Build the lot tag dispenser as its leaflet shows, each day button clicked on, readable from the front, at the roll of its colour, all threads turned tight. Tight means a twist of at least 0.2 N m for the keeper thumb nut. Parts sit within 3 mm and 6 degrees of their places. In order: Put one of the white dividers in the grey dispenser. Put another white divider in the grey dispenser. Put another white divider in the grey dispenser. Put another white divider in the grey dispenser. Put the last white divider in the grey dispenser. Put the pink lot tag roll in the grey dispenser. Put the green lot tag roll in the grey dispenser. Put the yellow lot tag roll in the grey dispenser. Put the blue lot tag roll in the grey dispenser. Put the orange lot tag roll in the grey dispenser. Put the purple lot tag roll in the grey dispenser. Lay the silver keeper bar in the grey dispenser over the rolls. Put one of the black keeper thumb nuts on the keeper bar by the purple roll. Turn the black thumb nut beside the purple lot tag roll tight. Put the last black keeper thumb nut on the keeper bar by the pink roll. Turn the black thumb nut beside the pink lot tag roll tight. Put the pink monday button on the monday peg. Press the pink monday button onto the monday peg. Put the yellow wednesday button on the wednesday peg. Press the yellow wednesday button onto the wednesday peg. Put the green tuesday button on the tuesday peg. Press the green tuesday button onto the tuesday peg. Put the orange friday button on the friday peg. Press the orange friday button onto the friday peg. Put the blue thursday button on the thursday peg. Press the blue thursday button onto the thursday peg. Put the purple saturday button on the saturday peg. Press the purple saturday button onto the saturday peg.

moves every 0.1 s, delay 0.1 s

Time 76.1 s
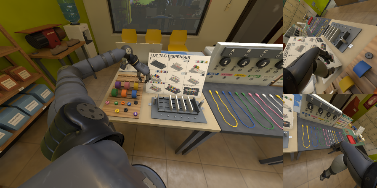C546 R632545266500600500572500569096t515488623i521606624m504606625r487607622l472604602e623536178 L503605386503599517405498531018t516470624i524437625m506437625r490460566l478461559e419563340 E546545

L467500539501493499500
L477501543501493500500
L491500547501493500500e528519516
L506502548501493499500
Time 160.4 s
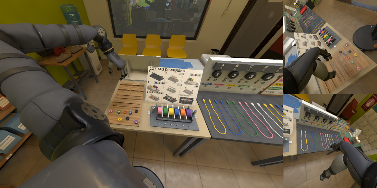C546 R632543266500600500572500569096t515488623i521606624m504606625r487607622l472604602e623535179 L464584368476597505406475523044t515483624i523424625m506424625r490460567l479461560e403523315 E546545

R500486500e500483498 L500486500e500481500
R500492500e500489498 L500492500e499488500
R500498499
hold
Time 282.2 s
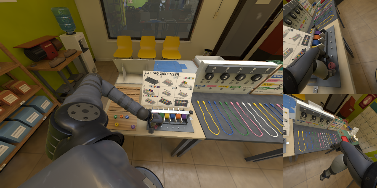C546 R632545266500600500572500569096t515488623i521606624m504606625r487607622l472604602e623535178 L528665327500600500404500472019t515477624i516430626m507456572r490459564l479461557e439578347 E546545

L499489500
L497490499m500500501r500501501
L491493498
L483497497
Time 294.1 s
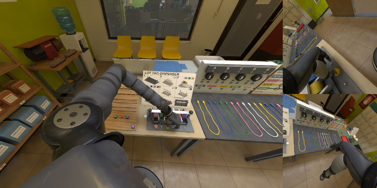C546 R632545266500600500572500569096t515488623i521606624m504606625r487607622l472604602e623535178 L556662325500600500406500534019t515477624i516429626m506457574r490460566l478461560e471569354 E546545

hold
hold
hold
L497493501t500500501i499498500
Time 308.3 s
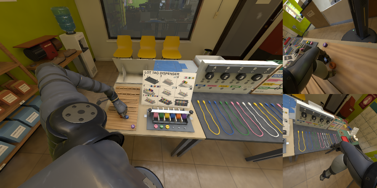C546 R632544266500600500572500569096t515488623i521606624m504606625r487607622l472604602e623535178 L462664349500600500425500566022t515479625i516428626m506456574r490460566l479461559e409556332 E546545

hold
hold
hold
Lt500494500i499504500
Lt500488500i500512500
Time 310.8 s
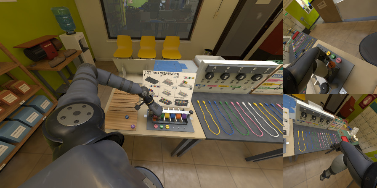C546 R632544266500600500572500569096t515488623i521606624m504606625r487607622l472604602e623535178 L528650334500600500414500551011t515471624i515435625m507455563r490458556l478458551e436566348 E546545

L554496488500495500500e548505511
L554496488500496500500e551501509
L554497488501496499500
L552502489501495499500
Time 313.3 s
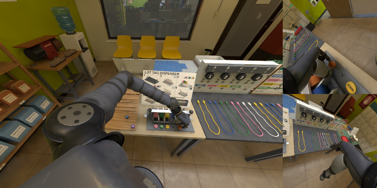C546 R632544266500600500572500569096t515488623i521606624m504606625r487607622l472604602e623535179 L570661325500600501408500539011t515471624i516436625m507455563r490457556l479459552e479577351 E546545

L499502500500502500500
L498504500e502499500
L499505501500501500500
L500504501
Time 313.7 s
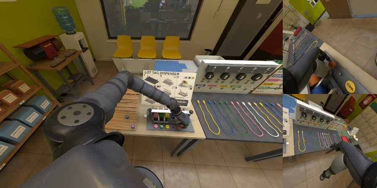C546 R632544266500600500572500569096t515488623i521606624m504606625r487607622l472604602e623535179 L570662325500600501409500541011t515471624i516436625m507455563r490457556l479459552e480577350 E546545

L500505500
hold
L500502499
hold
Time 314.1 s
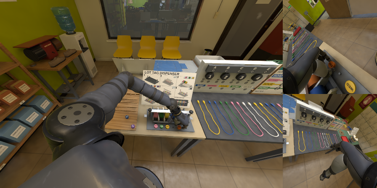C546 R632544266500600500572500569096t515488623i521606624m504606625r487607622l472604602e623535179 L570664325500600501409500542011t515471624i516436625m507455563r490457556l479459552e480578350 E546545

hold
L499500500
hold
hold
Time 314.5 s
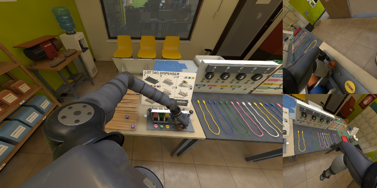C546 R632544266500600500572500569096t515488623i521606624m504606625r487607622l472604602e623535179 L570664325500600501409500542011t515471624i516436625m507455563r490457556l479459552e480578350 E546545

hold
hold
Lt501495499i501505499
Lt500501500i500501500
L500499500t500502500i500499500
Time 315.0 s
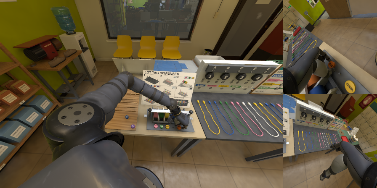C546 R632544266500600500572500569096t515488623i521606624m504606625r487607622l472604602e623535179 L570664325500600501409500542011t515471624i516435625m507455563r490457556l479459552e480578350 E546545

Lt500503500i500497500
Lt500503500i500496500
Lt500503500
Lt501503500m500501504r500502503l500501502
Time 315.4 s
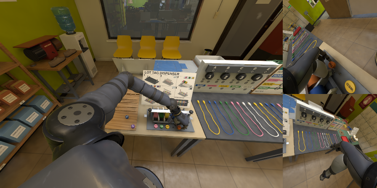C546 R632544266500600500572500569096t515488623i521606624m504606625r487607622l472604602e623535179 L570664325500600501409500542017t514475624i516431625m507455563r490457556l479459552e480578350 E546545

Lm500502507r500501503l500501503
Li500499500m500502508r500502506
Lm499500506r500501504
Lm499499504l500500502
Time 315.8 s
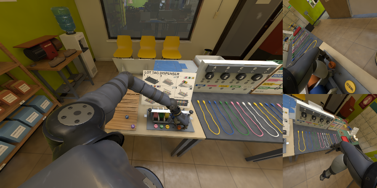C546 R632544266500600500572500569096t515488623i521606624m504606625r487607622l472604602e623535179 L570664325500600501409500542018t515477624i515430625m507457570r490459561l478460555e480578350 E546545

Lm500500502r500500502
L500497500m500500502r500500502
L500492500r500500502l500500502
L501489499r500500502
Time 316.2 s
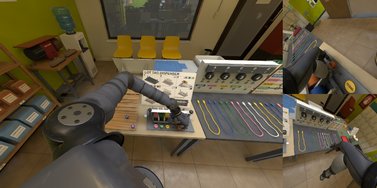C546 R632544266500600500572500569096t515488623i521606624m504606625r487607622l472604602e623535179 L570663325500600501409500542019t515477624i516429626m506457574r490459563l478460557e480578350 E546545

L502489499
L509493497r500500501l501500501
L518497494r500501501
L519500493
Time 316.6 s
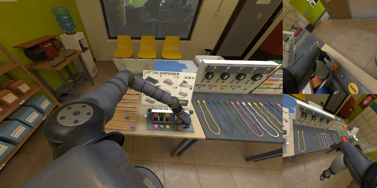C546 R632544266500600500572500569096t515488623i521606624m504606625r487607622l472604602e623535179 L573659324500600501409500542019t515477624i516429625m506457574r490459565l478460559e481576351 E546545

L510502496l500501501
L502504499
L499506500
L499507500
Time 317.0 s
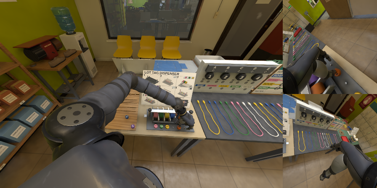C546 R632544266500600500572500569096t515488623i521606624m504606625r487607622l472604602e623535179 L576660323500600501409500542019t515477624i516429625m506457574r490460566l478461560e485577349 E546545

L500506501
L499508501
hold
Lt499500500
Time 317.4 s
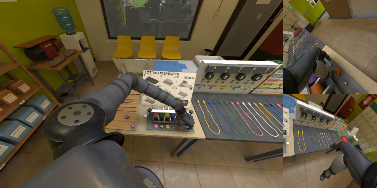C546 R632544266500600500572500569096t515488623i521606624m504606625r487607622l472604602e623535179 L577661323500600501409500542020t516477624i516429625m506457574r490460566l478461560e486578349 E546545

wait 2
L496493501500502500500t499502501i500499500
L491481502500505500500e489487506
L480472506499513499500
L465474508499522499500i499499500
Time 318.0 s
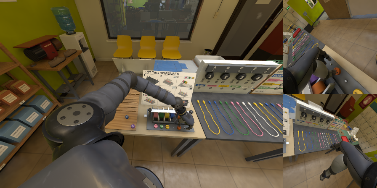C546 R632544266500600500572500569096t515488623i521606624m504606625r487607622l472604602e623535178 L575657323499600501410499544021t515479625i516428626m506457574r490460566l478461560e484576350 E546545

L457481509500527500500
L455488510500529500500
L455491510499529500500
L455492510499529501500
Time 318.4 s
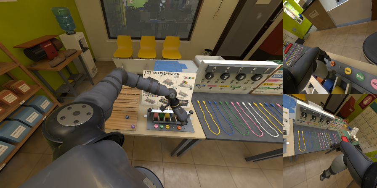C546 R632544266500600500572500569096t515488623i521606624m504606625r487607622l472604602e623535179 L559649327501600501432499573022t515479625i515428626m506457574r490460566l478461560e471574353 E546545

L455491511499529501500e482491502
L454491511500529501500e482492501
L455491511500529501500e484491501
L454492510500529501500
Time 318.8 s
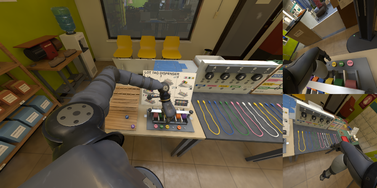C546 R632544266500600500572500569096t515488623i521606624m504606625r487607622l472604602e623535178 L539646332501600501468500595022t515479625i515428626m506457574r490460566l478461560e461572353 E546545

L455491511500529501500
L455491511500529501500
L455491511500529501500
L454491510500529501500
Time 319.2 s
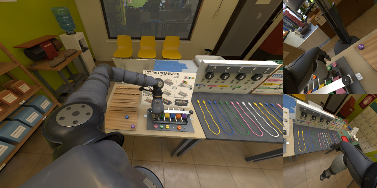C546 R632544266500600500572500569096t515488623i521606624m504606625r487607622l472604602e623535178 L520642336501600501510499600022t515479625i515428626m506457574r490460566l478461560e453568353 E546545

L454492510500529501500
L455492511500529501500
L455491511500529501500e478489495
L455491511500529502500e477489494
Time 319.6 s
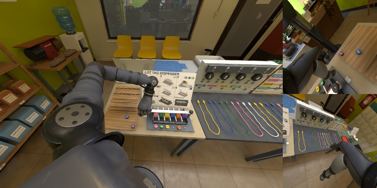C546 R632544266500600500572500569096t515488623i521606624m504606625r487607622l472604602e623535178 L501638341502600500550499587022t515479625i515428626m506457574r490460566l478461560e444565351 E546545

L454492511500529502500e475490492
L455496511500529501500
L461511509501525501500
L468529507501520501500
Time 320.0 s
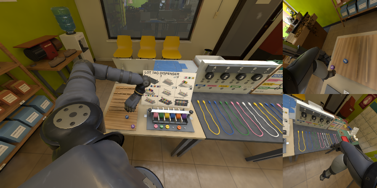C546 R632544266500600500572500569096t515488623i521606624m504606625r487607622l472604602e623535179 L482635345501600499581499559022t515479625i515428626m506457574r490460566l478461560e432561348 E546545

L482542505500512501500
L493547502500505501500
L499543500
L500536500
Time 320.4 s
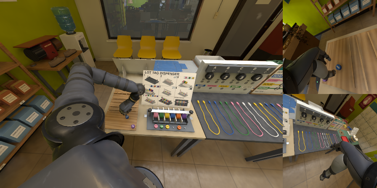C546 R632544266500600500572500569096t515488623i521606624m504606625r487607622l472604602e623535179 L474651347500600499591500542022t515479625i515427626m506457574r490460566l478461560e432564347 E546545

L500526500
L499517499
L499509500
hold
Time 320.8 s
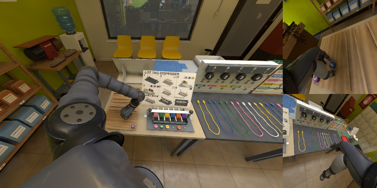C546 R632544266500600500572500569096t515488623i521606624m504606625r487607622l472604602e623535179 L473663347500600500591500542022t515479625i515427626m506457574r490460566l478461560e436569348 E546545

L501500500
hold
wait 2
Lt500489500i500509500
Lt500495499i500503499
